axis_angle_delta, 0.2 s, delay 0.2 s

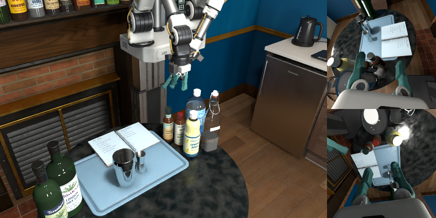R 452 -260 329, -1 0 -100, 100 6 -1, 42. L 314 -204 244, 17 -80 -58, -87 16 -47, 69. Camera 1178 -892 840, -66 51 -55, 61 80 1

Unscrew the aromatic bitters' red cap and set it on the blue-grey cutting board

right position: -1.3 2.4 -8.1; rotation: 0.00 -0.01 -1.00 32.6; gripper: 3.9
left position: -3.2 -7.4 -5.0; rotation: -0.76 0.55 0.35 33.0
